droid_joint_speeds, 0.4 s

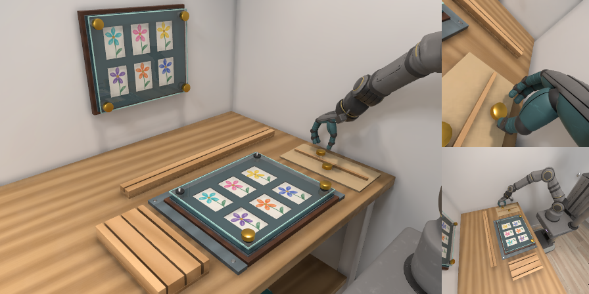R joints 58 36 22 94 19 20 -48, 497 -294 43, 0 1 -100, 98 -19 0, 35, tips 13 16 104, 20 63 105, 5 63 105. Torso joints 533. Base. Camera 12 585 511, 64 -62 -45, -68 -73 2

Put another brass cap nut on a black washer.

[-0.02, 0.00, -0.02, 0.00, -0.01, -0.01, 0.01, 0.56, 0.000, 0.000, 0.000, 0.000, 0.000, 0.000, 0.000, 0.000, 0.000, 0.000, 0.000, 0.000, 0.000]
